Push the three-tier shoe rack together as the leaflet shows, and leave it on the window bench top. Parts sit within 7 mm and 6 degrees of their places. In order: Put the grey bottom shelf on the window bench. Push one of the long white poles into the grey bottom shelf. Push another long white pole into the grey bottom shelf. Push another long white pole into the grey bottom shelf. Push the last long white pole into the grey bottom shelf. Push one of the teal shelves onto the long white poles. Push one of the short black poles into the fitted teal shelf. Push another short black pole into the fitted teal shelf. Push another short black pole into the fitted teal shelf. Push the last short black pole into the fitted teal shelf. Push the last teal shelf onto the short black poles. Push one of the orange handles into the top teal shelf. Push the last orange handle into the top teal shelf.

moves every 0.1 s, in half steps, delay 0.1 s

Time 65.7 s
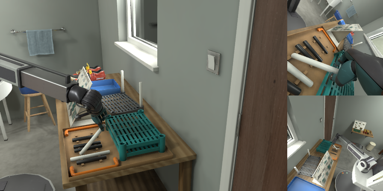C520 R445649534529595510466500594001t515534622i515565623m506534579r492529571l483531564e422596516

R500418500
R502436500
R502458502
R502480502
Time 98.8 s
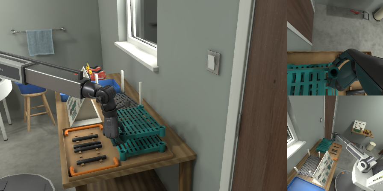C520 R471654516530578555482562423042t515518622i524574623m506576622r492529565l483531558e435595521

R500428526506500498500
R500418534
R501408542506500500500
R499404548508500500500
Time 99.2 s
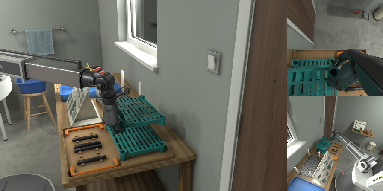C520 R471642520530577557482563424042t516518622i524574623m506576622r492529564l483531557e435582525

R497408552508502498500
R493418558508502498500
R489428566
R483442572506498500500
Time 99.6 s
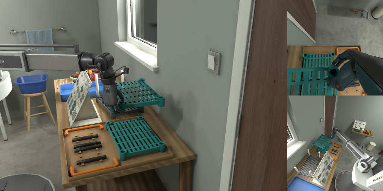C520 R471622531531575558482565426042t516518622i524574623m506576622r492529564l483531557e433566534

R477452580506498500500
R471466586506498500500
R467476592506496498500
R461482597t501519495
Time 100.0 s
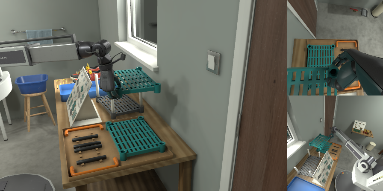C520 R465610549531574560482566427042t517518622i524574623m506576622r492529564l483531557e428557548

R459486599506498500500
R463488598506496500500
R467490598
R471496600504496500500
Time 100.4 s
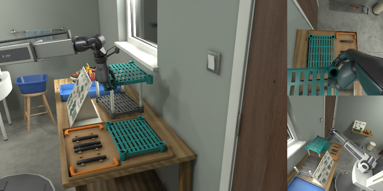C520 R457606571530573561484567428042t515518622i524574623m506576622r492529564l483531557e419555565

R475502602504496500500
R479508604504496500500
R483512604504494500500t504518495
R487516602504494500500
